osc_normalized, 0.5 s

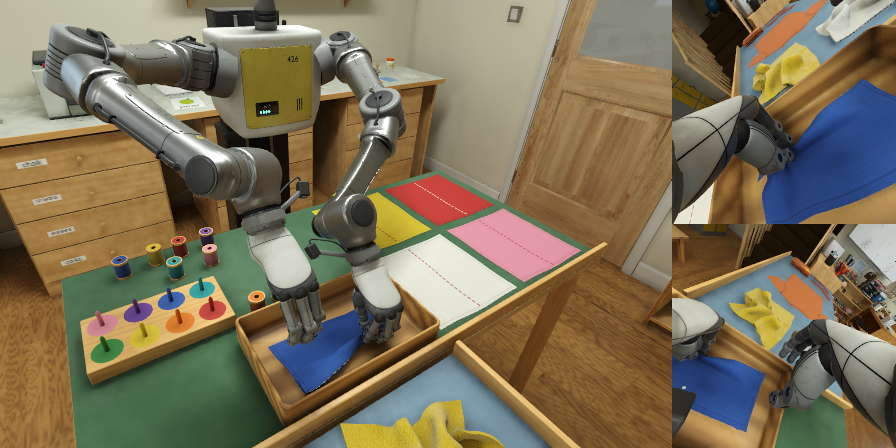R 773 -299 905, 0 0 -100, 100 -1 0, 56, tips 13 15 134, 25 86 135, 6 87 135, -11 87 131. L 787 -150 782, 1 0 -100, -100 1 -1, 0, tips 17 -39 133, 25 -51 135, 6 -52 136, -11 -51 131. Base. Camera 1156 -494 1360, -69 47 -55, 55 84 4

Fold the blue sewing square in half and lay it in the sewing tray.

[0.002, -0.001, -0.002, 0.000, 0.000, 0.000, -0.08, 0.000, 0.000, 0.000, 0.000, 0.000, 0.000, 0.000, 0.000, 0.000, 0.000, 0.000, 0.000, -0.017, 0.000, 0.048, 0.000, 0.000, 0.000, 1.00, 0.000, 0.000, 0.000, 0.000, 0.000, 0.000, 0.000, 0.000, 0.000, 0.000, 0.000, 0.000, 0.000, 0.000, 0.000]
